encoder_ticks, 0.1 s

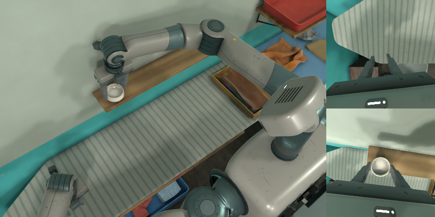R joints 95 -5 -84 71 83 -94 77, 651 154 324, 18 0 -98, -2 -100 -1, 71. L joints 97 87 -115 124 -105 70 -133, 428 492 131, 11 1 -99, 11 -99 0, 45. Torso joints 759. Base. Camera -56 485 1312, 44 -36 -82, -61 -79 2
3134,1987,1093,2853,2994,975,2925,71,3149,3033,736,3463,852,2846,534,45,759,0,0,2048

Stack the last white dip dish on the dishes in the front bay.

3134,2019,1095,2983,3005,959,3034,68,3149,3033,736,3464,851,2846,534,45,759,0,0,2048
